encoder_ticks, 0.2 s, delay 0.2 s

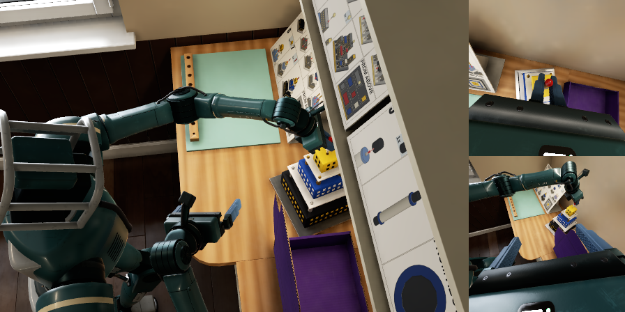R joints 84 38 -31 128 -90 89 9, 364 -61 516, 46 69 -56, 89 -32 33, 110. L joints 80 18 -55 60 -132 76 28, 720 148 325, 62 -9 -78, -10 -99 3, 11. Torso joints 411. Base. Camera 329 -590 1623, 8 50 -86, 98 -19 -1
2999,2477,1695,3509,1025,3059,2145,110,2959,2254,1419,2731,546,2915,2368,11,411,0,0,2048

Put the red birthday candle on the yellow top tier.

2998,2477,1696,3509,1026,3059,2145,110,2931,2261,1411,2744,535,2890,2378,8,411,0,0,2048
